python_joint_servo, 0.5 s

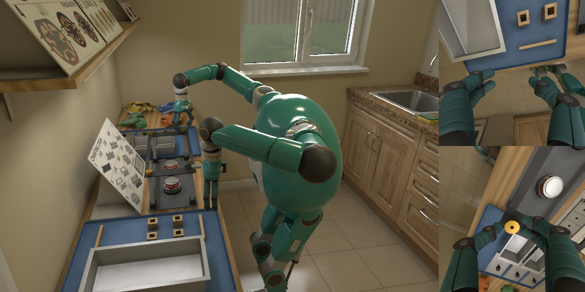R joints 97 85 -74 111 -74 90 -164, 419 -296 186, 0 1 -100, 84 54 0, 29, tips 0 -24 145, 12 23 146, -12 23 147. L joints 86 98 -60 121 -72 93 -58, 360 342 200, 1 1 -100, -25 -97 -1, 57, tips 0 38 145, 12 -37 147, -12 -37 147. Torso joints 475. Base. Camera 456 1148 775, -13 -89 -43, -99 15 -1
right.servo_j([1.698, 1.477, -1.293, 1.944, -1.293, 1.572, -2.859])
right.gripper.move(0.029)
right.move_thumb(0.000, -0.024, 0.145)
right.move_index(0.012, 0.023, 0.146)
right.move_middle(-0.012, 0.023, 0.147)
left.servo_j([1.496, 1.703, -1.046, 2.120, -1.260, 1.626, -1.014])
left.gripper.move(0.057)
left.move_thumb(0.000, 0.038, 0.145)
left.move_index(0.012, -0.037, 0.147)
left.move_middle(-0.012, -0.037, 0.147)
torso.move(0.475)
base.move(0.000, 0.000, 0.000)

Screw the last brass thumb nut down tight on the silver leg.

right.servo_j([1.694, 1.478, -1.292, 1.941, -1.294, 1.573, -2.899])
right.gripper.move(0.021)
right.move_thumb(0.000, -0.019, 0.145)
right.move_index(0.012, 0.019, 0.146)
right.move_middle(-0.012, 0.018, 0.147)
left.servo_j([1.494, 1.701, -1.047, 2.119, -1.261, 1.625, -1.015])
left.gripper.move(0.058)
left.move_index(0.012, -0.038, 0.147)
